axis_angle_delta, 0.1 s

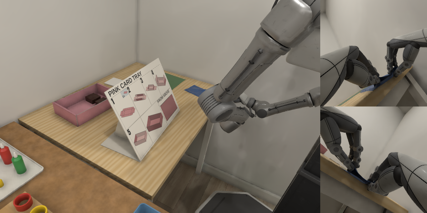R 446 -246 12, 84 20 -50, 48 12 87, 0, tips 17 40 135, 23 55 136, 6 56 136, -11 51 132. L 434 -174 26, 65 -57 -50, -38 32 -87, 0, tips 17 -41 135, 21 -55 136, 7 -53 136, -12 -52 131. Base. Camera -43 835 630, 57 -62 -54, -70 -71 7

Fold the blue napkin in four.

right position: -0.4 0.0 0.0; gripper: 0.0; thumb: 0.3 2.5 -1.0; index: -0.2 -1.4 -0.6; middle: 0.0 -0.9 -0.4; ring: 0.0 0.1 0.0
left position: -0.5 0.1 -0.1; thumb: 0.3 -2.6 -1.1; index: 0.0 1.5 -0.6; middle: -0.1 0.9 -0.4; ring: 0.0 0.0 0.0
base: 0.0 0.0 0.0
